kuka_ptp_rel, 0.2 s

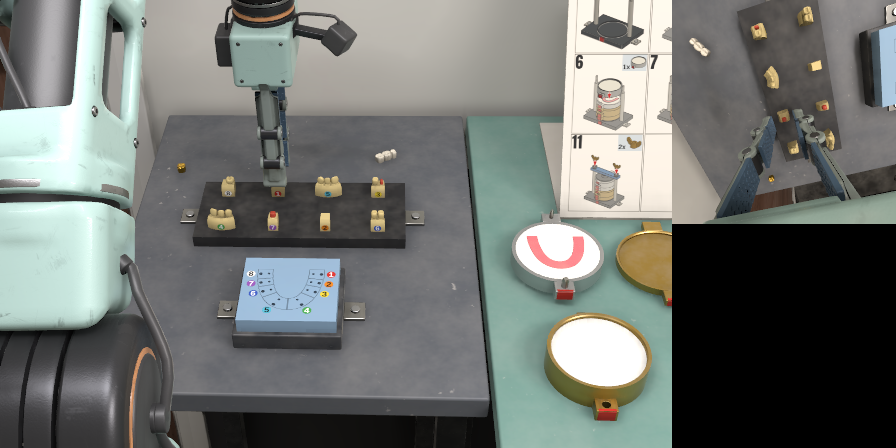R joints -16 47 -11 84 11 51 79, 594 85 62, -1 0 -100, -97 -22 1, 28. Torso joints 403. Base. Camera -218 -236 701, 73 23 -65, 27 -96 -3

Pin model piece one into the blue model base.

PTP_REL {A1 0.05, A2 1.25, A3 0.19, A4 0.16, A5 0.25, A6 -1.42, A7 -0.11}
